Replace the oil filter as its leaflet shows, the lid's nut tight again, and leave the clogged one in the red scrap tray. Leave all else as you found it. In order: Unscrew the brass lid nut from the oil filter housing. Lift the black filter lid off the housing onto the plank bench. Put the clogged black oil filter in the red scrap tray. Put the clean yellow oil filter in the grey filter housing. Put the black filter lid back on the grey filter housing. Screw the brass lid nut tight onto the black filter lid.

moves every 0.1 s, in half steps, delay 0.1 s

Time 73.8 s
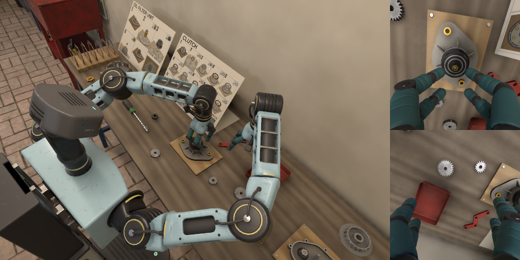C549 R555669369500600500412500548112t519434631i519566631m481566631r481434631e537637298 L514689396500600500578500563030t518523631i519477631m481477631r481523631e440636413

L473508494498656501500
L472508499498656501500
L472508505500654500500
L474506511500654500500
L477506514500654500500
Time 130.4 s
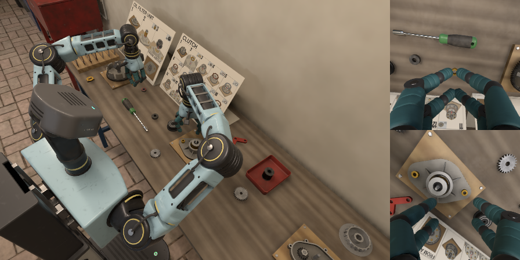C549 R500685414500600499401501514054t519465631i519535631m481535631r481465631e518626340 L443679470500600500432500573004t518509631i519489631m481495630r481505630e372634441

R408532606 Li498522488
R425550586 Li498522488
R448562559 Li498522488
R471560533 Li498522489
R488548514 Li498522489
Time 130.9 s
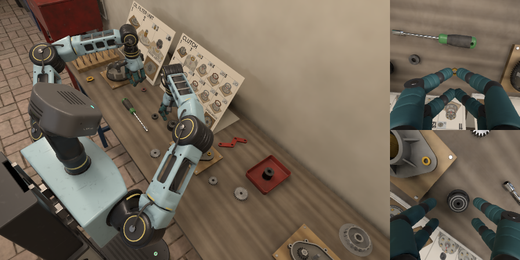C549 R486694431500600499401501514054t519465631i519535631m481535631r481465631e504635357 L442679470500600500432500573004t518509631i519489631m481495630r481505630e372634441

Li498522488
Li498522488
Li498522488
Li498522488
Li498522488
R499502498 Li498522488
R499512498 Li498522488
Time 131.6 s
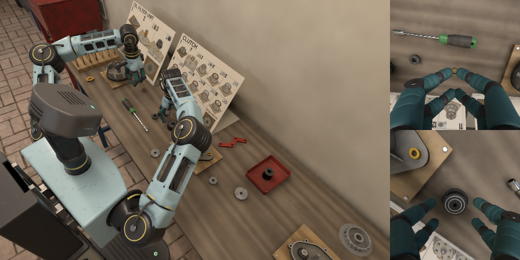C549 R485698432501600500401501514054t519465631i519535631m481535631r481465631e504636358 L443679470500600500432500573004t518509631i519489631m481495630r481505630e372634441

R499524498 Li498522488
R499538498 Li498522488
R500546500 Li498522488
R502544499 Li498522488
R501534497 Li498522488
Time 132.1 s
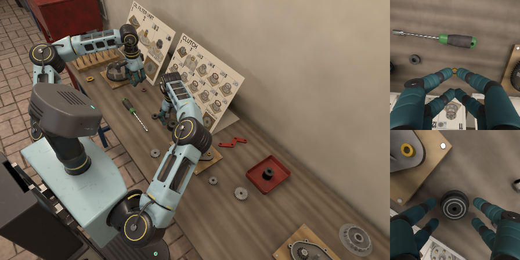C549 R485704432501600500401501514054t519465631i519535631m481535631r481465631e505639359 L443679470500600500432500573004t518509631i519489631m481495630r481505630e372634441

Li498522488
R499508496 Li498522488
Li498522488
Li498522488
Li498522488
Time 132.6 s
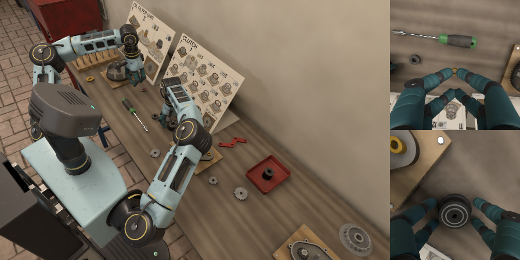C549 R485708432501600500401501514054t519465631i519535631m481535631r481465631e505640359 L443679470500600500432500573004t518509631i519489631m481495630r481505630e372634441

Li498522488
Rt500505500i500495500m500495500r500505500 Li498522488
Li498522488
Rt500505500i500495500m500495500r500505500 Li498522488
Rt500505500i500495500m500495500r500506500 Li498522488
Rt500505500i500495500m500495500r500506500 Li498522488
Rt500505500i500495500m500495500r500506500 Li498522488
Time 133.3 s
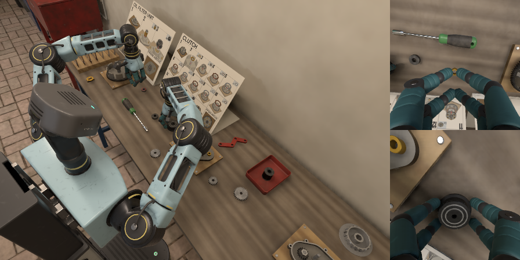C549 R485708432501600500401501514040t519472631i519529631m481529631r481472632e505640359 L443679470500600500432500573004t518509631i519489631m481495630r481505630e372634441

Rt500506500i500495500m500495500r500506500 Li498522488
Rt500506500i500495500m500495500r500506500 Li498522488
R501492496t500506500i500495500m500495500r500503500 Li498522488
R501480496t500503499i500494499m500494499r500506498 Li498522488
R501456497t500508497i500486496m500486496r500514495 Li498522488
R501428497t500512495i500479493m500479493r500521492 Li498522488
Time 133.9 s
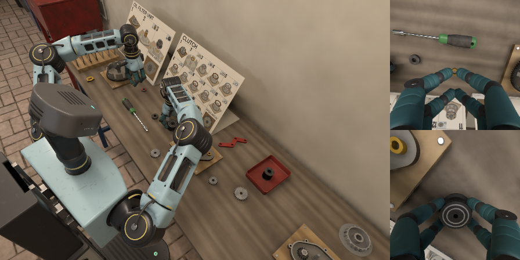C549 R485706432501600500401501514032t519477632i519525632m481525632r481477632e505639359 L443679470500600500432500573004t518509631i519489631m481495630r481505630e372634441

R505408490t500513495i500479492m500479492 Li498522488
R515400476t500512496 Li498522488
R534406455 Li498522488
R553422430i500480493m500480493 Li498522488
R573444407 Li498522488
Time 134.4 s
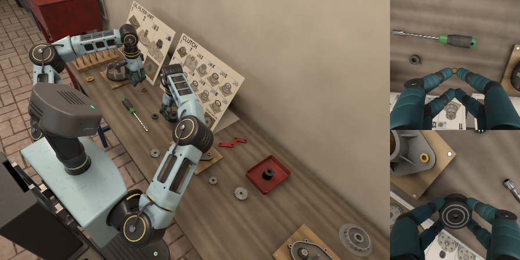C549 R488688428501600500401501514030t519478631i519524631m481524631r481478631e508631352 L442679470500600500432500573004t518509631i519489631m481495630r481505630e372634441

R589468387 Li498522488
R593486379e581474387 Li498522488
R590498382 Li498522488
R571508403 Li498522488
R551520431 Li498522488
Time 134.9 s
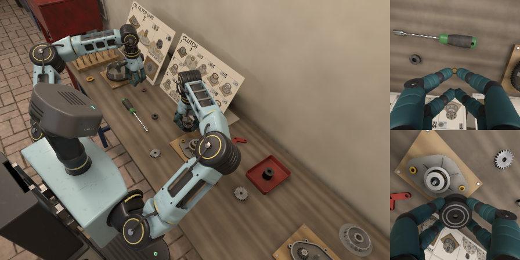C549 R506683406501600501401500514030t519478631i519524631m481524631r481478631e524625329 L443678470500600500432500573004t518509631i519489631m481495630r481505630e372634441

R531522458 Li498522488
Li498522488
Li498522488
R501502496 Li498522488
Li498522488
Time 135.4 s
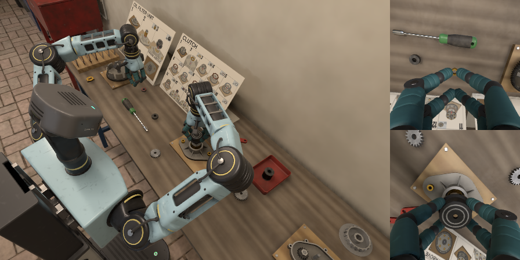C549 R511686400500600500401500514030t519478631i519524631m481524631r481478631e527626325 L443679470500600500432500573004t518509631i519489631m481495630r481505630e372634441

Li498522488
R499500498 Li498522488
R501506497 Li498522488
R502514499 Li498522488
R501524497 Li498522488
R501530497 Li498522488
R501532497 Li498522488
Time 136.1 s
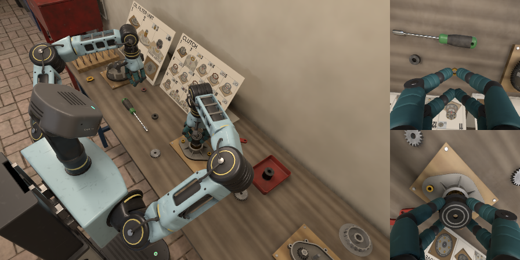C549 R511689400501600500401501514030t519478631i519524631m481524631r481478631e528627325 L443679470500600500432500573004t518509631i519489631m481495630r481505630e372634441

R499528498 Li498522488
R499524498 Li498522488
R499522496 Li498522488
R499520496 Li498522488
R499520496 Li498522488
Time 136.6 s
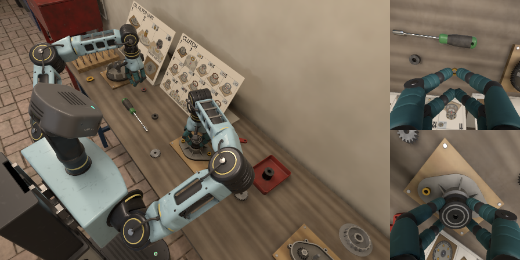C549 R511695400501600500401501514030t519478631i519524631m481524631r481478631e528629326 L443679470500600500432500573004t518509631i519489631m481495630r481505630e372634441

Li498522488
Li498522488
Li498522488
R499500498 Li498522488
Li498522488
Li498522488
Rt499506498i501490497m501490497r501510497 L506498492i498522488
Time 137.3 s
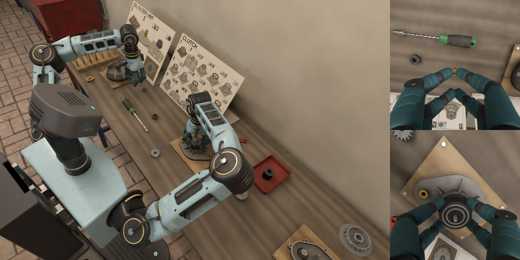C549 R511697400500600500401500514030t519478631i519524631m481524631r481478631e529630326 L443678470500600500432500573004t518509631i519489631m481495630r481505630e372634441

Rt500501500i500501500m500501500r500501500 L519498481i498522488
R501500497t500498500i500502500m500502500r500498500 L540498462500502500500i498522488
R501500497t500496500i500504500m500504500r500496500 L562498440i498522488
R501492497t500489500i500510500m500510500r500488500 L585500420i498522488
R501478497t499487500i500512500m500512500r500487500 L601500404i498522488
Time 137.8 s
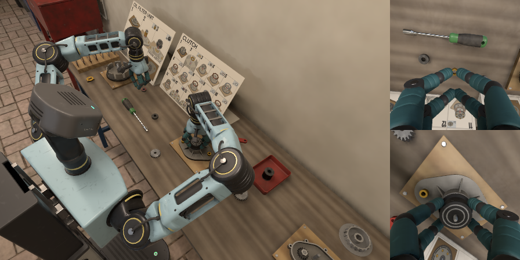C549 R511697400501600500401501514039t519473631i519528631m481528631r481473631e529630326 L451678462500600500433499574004t518509631i519489631m481495630r481505630e378632441

R499452498t499491500i500508500m500508500r500491500 L611500394i498522488
R499426496i500503500m500503500 L616498391i498522488
R500414494 L617498388i498522488
R504418488i500499500 L617498388i498522488e611478466
R515438474 L618500390i498522488
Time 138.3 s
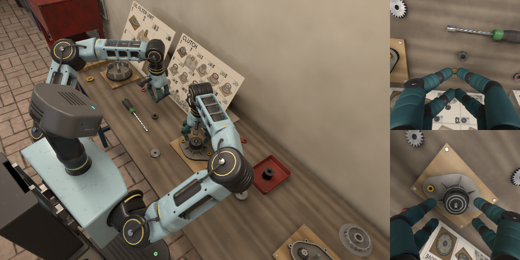C549 R512683399501600500401501514055t518465631i519536631m481535631r481465631e527626324 L475678440499600501433499574004t518509631i519489631m481495630r481505630e399626436

R529462453 L618500390i498522488
R546480428 L618500390i498522488
R563492404e530510404 L619500387i498522488
R573496388 L616500391499502498500i498522488
R578500378 L611500394i498522488
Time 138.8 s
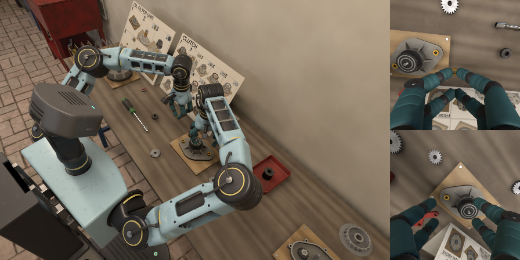C549 R521678384500600501401500514055t518465631i519535631m481535631r481465631e531626308 L499678418499600500433499574004t518509631i519489631m481495630r481505630e423626424

R579500375 L596506408i498522488
R579500375 L577516426i498522488
R575500381 L551534450i498522488
R568500392 L527556472i498522488
R555500411 L510562491i498522488
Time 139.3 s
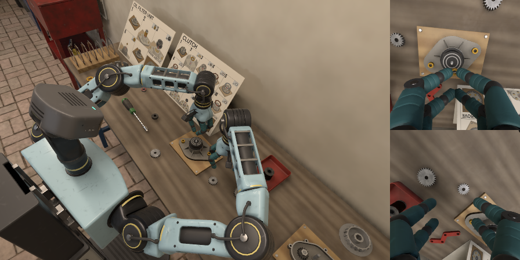C549 R538678359500600501401500514055t518464631i519535631m481535631r481465631e535638284 L514683403499600500433499574004t518509631i519489631m481495630r481505630e439633411

R541500432 L501556497i498522488
R526500456 L498536501i498522488
R513500477 Li498522488
Li498522488
Li498522488
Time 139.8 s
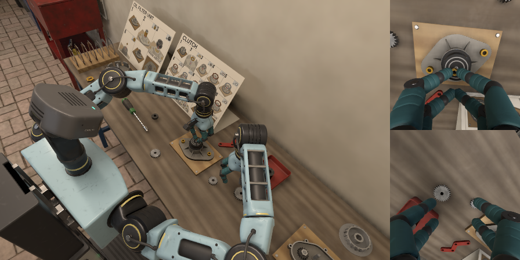C549 R544679350500600500401500514055t518464631i519535631m481535631r481465631e534644276 L515691402499600500433499575004t518509631i519489631m481495630r481505630e439635413

Li498522488
Li498522488
Li498522488
Li498522488
R496498501 L496500499i498522488
R494498502e498494501 L494500502i498522488
Re498494501 Li498522488
Li498522488
Li498522488
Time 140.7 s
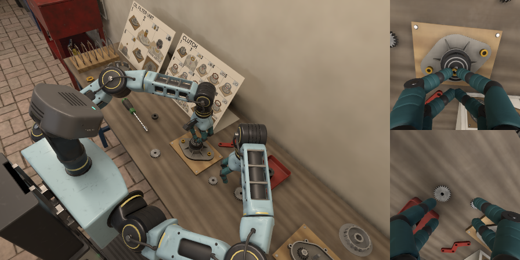C549 R543679350500600500401500514055t518464631i519535631m481535631r481465631e534643277 L515691403499600500433499575004t518509631i519489631m481495630r481505630e439635413

Li498522488
Li498522488
Li498522488
Li498522488
L496498501i498522488
Li498522488
L494498502i498522488
Li498522488
Li498522488
Li498522488
Li498522488
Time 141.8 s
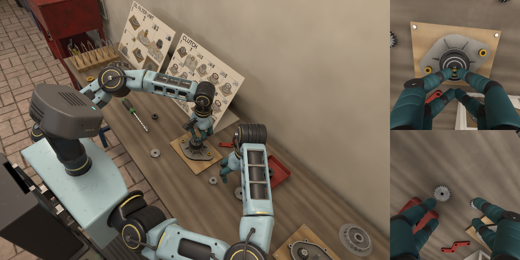C549 R543679350500600500401500514055t518464631i519535631m481535631r481465631e534643277 L515691403499600500433500575004t518509631i519489631m481495630r481505630e438635413

Li498522488
Li498522488
L498500501i498522488
Li498522488
L498502501i498522488
Li498522488
L497504499i498522488
L496504499i498522488
L496504499i498522488
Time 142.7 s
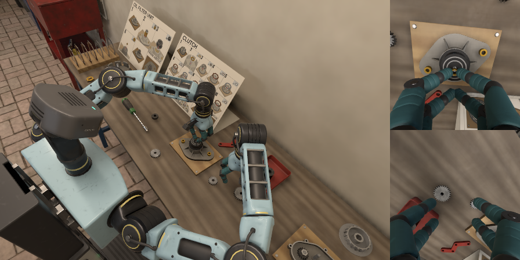C549 R543679350500600500401500514055t518464631i519535631m481535631r481465631e534643277 L515692403499600500433499575004t518509631i519489631m481495630r481505630e439635413

L496504501i498522488
L498504501i498522488
L497506499i498522488
Li498523488
Li498523488
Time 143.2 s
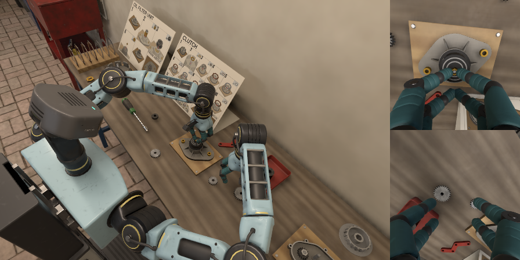C549 R543679350500600500401500514055t518464631i519535631m481535631r481465631e534643277 L515693403499600500433499575004t518509631i519489631m481495630r481505630e439635413

Li498523488
Li498523488
Li498523488
Li498523488
L497502499499508498500i498522488
L502502493499550498500t501486494i498521489m500517490r500482490
L506502487499596498500t501487494i498521489
L508502480500632500500i498521489r500483490
L505502477500646500500i498520490m500516491r500484491
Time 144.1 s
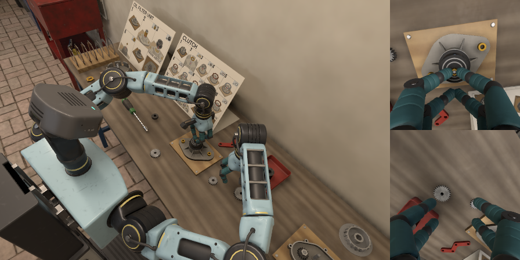C549 R543679350500600500401500514055t518464631i519535631m481535631r481465631e534643277 L516693402500600500469500595004t520509631i519489631m481495630r481505630e440637413

L500502475500650500500t499488495i498520490
L494502475500652500500i498520490
L488502477499654498500i498520490
L482502478499654498500i498520490
L480502483499654498500i498520490
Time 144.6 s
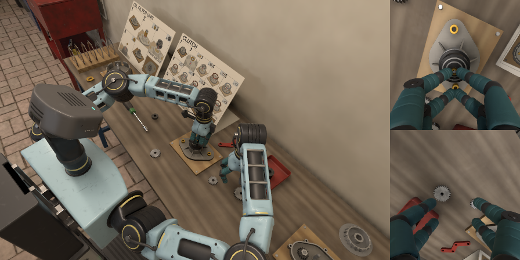C549 R543679350500600500401500514055t518464631i519535631m481535631r481465631e534643277 L515693396500600500569500572004t519509631i519489631m481495630r481505630e440640415

L477502487500652500500i498520490e489504518
L474502492500652500500i498520490
L474502498500652500500i498520490
L473502502498654501500i498520490
L473502509498654501500i498520490
